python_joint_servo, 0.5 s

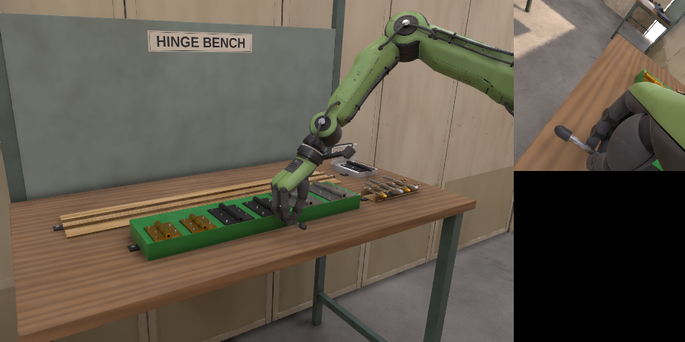R joints -47 128 97 5 117, 535 -391 53, 0 0 -100, 97 26 0, 3, tips 15 37 124, 24 54 125, 7 54 124, -10 43 56. Torso joints 652. Base. Camera 877 411 431, -29 -91 -29, -95 30 2
arm.servo_j([-0.815, 2.241, 1.692, 0.079, 2.038])
arm.gripper.move(0.003)
arm.move_thumb(0.015, 0.037, 0.124)
arm.move_index(0.024, 0.054, 0.125)
arm.move_middle(0.007, 0.054, 0.124)
arm.move_ring(-0.010, 0.043, 0.056)
torso.move(0.652)
base.move(0.000, 0.000, 0.000)

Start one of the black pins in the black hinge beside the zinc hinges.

arm.servo_j([-0.873, 2.263, 1.519, 0.238, 2.049])
arm.gripper.move(0.000)
arm.move_thumb(0.015, 0.046, 0.121)
arm.move_index(0.022, 0.050, 0.124)
arm.move_middle(0.006, 0.047, 0.121)
